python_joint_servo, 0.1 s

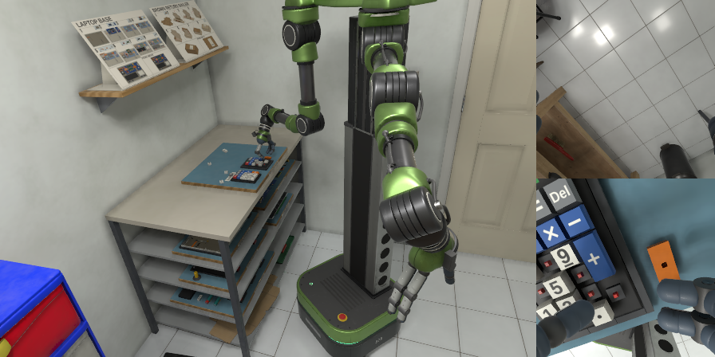R joints 87 -11 101 38 -102 75, 164 -501 56, 0 0 -100, -93 -38 0, 43, tips 0 -30 130, 12 30 131, -12 29 131. L joints 50 78 4 -31 -107 -52, 468 760 334, 0 0 -100, -100 0 0, 126, tips 0 75 145, 12 -74 147, -12 -74 147. Torso joints 810. Base. Camera 931 1069 906, -38 -78 -49, -87 48 -10
right.servo_j([1.517, -0.188, 1.760, 0.670, -1.787, 1.313])
right.gripper.move(0.043)
right.move_thumb(0.000, -0.030, 0.130)
right.move_index(0.012, 0.030, 0.131)
right.move_middle(-0.012, 0.029, 0.131)
left.servo_j([0.867, 1.355, 0.062, -0.538, -1.874, -0.910])
left.gripper.move(0.126)
left.move_thumb(0.000, 0.075, 0.145)
left.move_index(0.012, -0.074, 0.147)
left.move_middle(-0.012, -0.074, 0.147)
torso.move(0.810)
base.move(0.000, 0.000, 0.000)

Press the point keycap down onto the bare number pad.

right.servo_j([1.563, -0.250, 1.815, 0.695, -1.504, 1.644])
right.gripper.move(0.045)
right.move_thumb(0.000, -0.031, 0.130)
right.move_index(0.012, 0.031, 0.131)
right.move_middle(-0.012, 0.031, 0.131)
left.servo_j([0.867, 1.353, 0.066, -0.539, -1.876, -0.911])
